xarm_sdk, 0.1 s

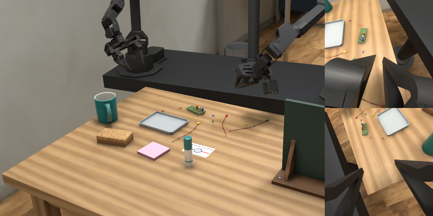R 382 -283 146, 13 58 -80, 94 -33 -9, 62. L 370 139 108, -12 -64 -76, -85 47 -26, 15. Camera 1861 679 791, -78 -45 -43, -47 88 -7
right.set_servo_cartesian([382.5, -283.4, 145.6, -173.5, -36.1, 66.9])
right.set_gripper_position(794)
left.set_servo_cartesian([370.2, 138.5, 108.1, -161.1, -36.3, -130.2])
left.set_gripper_position(188)

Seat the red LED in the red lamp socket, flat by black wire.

right.set_servo_cartesian([398.9, -248.3, 121.7, -178.9, -24.9, 75.5])
right.set_gripper_position(239)
left.set_servo_cartesian([381.8, 131.6, 93.5, -161.4, -25.6, -142.8])
